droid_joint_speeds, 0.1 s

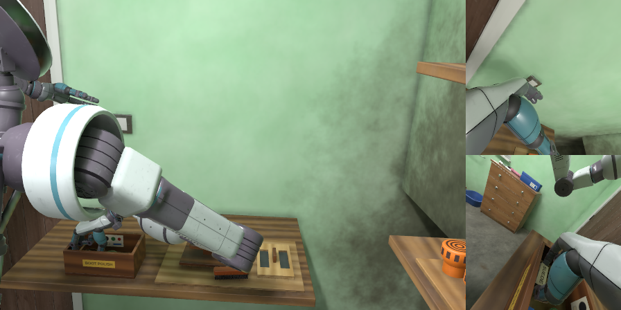R joints 56 39 -68 116 73 -53 -35, 458 65 59, 1 17 -99, -11 98 16, 31, tips 22 22 153, 22 91 155, 9 55 80. L joints 59 39 -10 117 70 -72 97, 708 157 558, 15 -97 -20, -92 -21 34, 119, tips 21 14 152, 30 -130 154, 6 -130 154. Torso joints 518. Camera -679 -621 811, 94 15 -29, 17 -98 3

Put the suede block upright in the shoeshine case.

[-0.01, -0.01, 0.00, -0.04, 0.02, 0.02, -0.05, 0.87, 0.000, 0.000, 0.000, 0.000, 0.000, 0.000, 0.000, 0.000, 0.000, 0.00, 0.00, 0.00, 0.00, 0.00, 0.00, 0.00, 0.00, 0.000, 0.000, 0.000, 0.000, 0.000, 0.000, 0.000, 0.000, 0.000, 0.000]
